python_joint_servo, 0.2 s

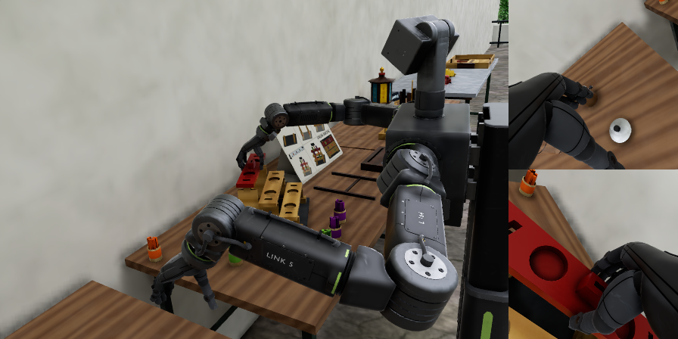R joints 83 44 -79 90 66 -64 32, 625 -178 204, 0 0 -100, 96 28 0, 52, tips 13 8 105, 17 72 105, 3 72 105, -10 72 102, -23 68 92. L joints 121 106 -103 101 88 -71 -4, 400 550 250, 0 0 -100, -100 0 0, 81, tips 13 10 103, 18 -89 104, 3 -90 105, -11 -90 102, -24 -88 86. Torso joints 736. Base. Camera -9 1044 728, 43 -83 -36, -90 -42 -9
right.servo_j([1.447, 0.774, -1.375, 1.579, 1.148, -1.114, 0.563])
right.gripper.move(0.052)
right.move_thumb(0.013, 0.008, 0.105)
right.move_index(0.017, 0.072, 0.105)
right.move_middle(0.003, 0.072, 0.105)
right.move_ring(-0.010, 0.072, 0.102)
right.move_little(-0.023, 0.068, 0.092)
left.servo_j([2.112, 1.845, -1.804, 1.771, 1.530, -1.238, -0.071])
left.gripper.move(0.081)
left.move_thumb(0.013, 0.010, 0.103)
left.move_index(0.018, -0.089, 0.104)
left.move_middle(0.003, -0.090, 0.105)
left.move_ring(-0.011, -0.090, 0.102)
left.move_little(-0.024, -0.088, 0.086)
torso.move(0.736)
base.move(0.000, 0.000, 0.000)

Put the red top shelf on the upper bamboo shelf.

right.servo_j([1.437, 0.773, -1.379, 1.580, 1.135, -1.110, 0.577])
right.gripper.move(0.037)
right.move_thumb(0.015, 0.046, 0.094)
right.move_index(0.018, 0.048, 0.101)
right.move_middle(0.003, 0.060, 0.103)
right.move_ring(-0.010, 0.067, 0.102)
right.move_little(-0.023, 0.067, 0.092)
